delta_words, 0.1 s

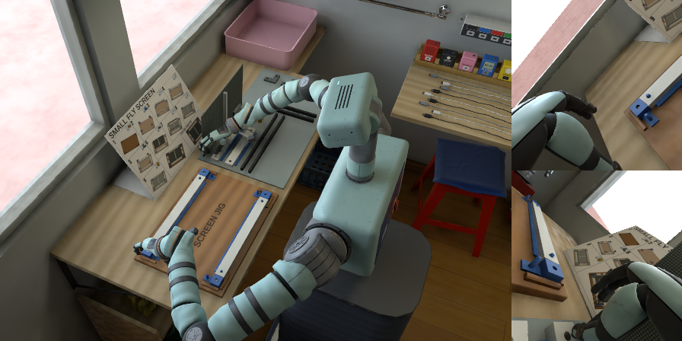R -172 1330 1269, -42 89 -20, -81 -47 -36, 44, tips 13 11 105, 18 67 105, 3 67 105. L -299 1254 769, -9 99 5, 90 10 -42, 81, tips 13 10 103, 18 -89 104, 3 -90 105. Base. Camera 1384, 0 75 66, 100 0 0

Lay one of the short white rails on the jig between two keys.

R down 3 near 1 close 1t500500500m500500500 L right 0 tipaway 0 B500500500
